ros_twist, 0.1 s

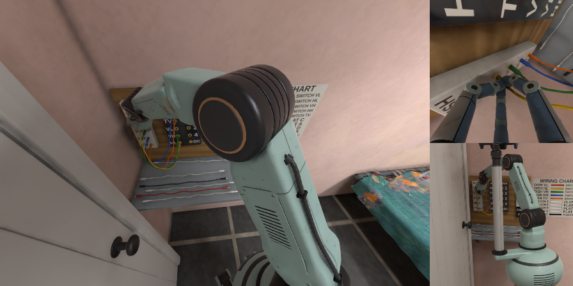R 658 254 1165, 70 17 -69, -66 52 -54, 0, tips 0 -1 142, 9 3 146, -9 4 146. Base. Head -25 43. Camera 46 176 1544, 66 -31 -69, -42 -91 0

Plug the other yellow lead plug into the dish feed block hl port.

twist: {linear: {x: 0.033, y: -0.009, z: 0.002}, angular: {x: -0.05, y: -0.09, z: -0.07}}
gripper: {position: 0.038}
thumb: {thumb_x: 0.000, thumb_y: 0.000, thumb_z: 0.000}
index: {index_x: 0.000, index_y: 0.000, index_z: 0.000}
middle: {middle_x: 0.000, middle_y: 0.000, middle_z: 0.000}
cmd_vel: {linear: {x: 0.000, y: 0.000}, angular: {z: 0.00}}
head: {pan: 0.00, tilt: 0.00}
